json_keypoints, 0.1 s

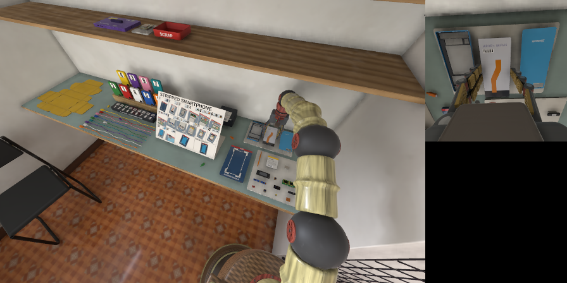R 785 247 846, 0 1 -100, 15 -99 -1, 71. Camera 46 233 1609, 52 31 -79, 52 -86 0
{"arm": {"points": [784.5, 246.5, 966.2, 778.2, 292.4, 846.5, 791.7, 202.4, 845.9]}}

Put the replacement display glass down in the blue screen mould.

{"arm": {"points": [755.6, 257.1, 982.1, 749.6, 301.8, 862.5, 762.7, 214.4, 861.8]}}
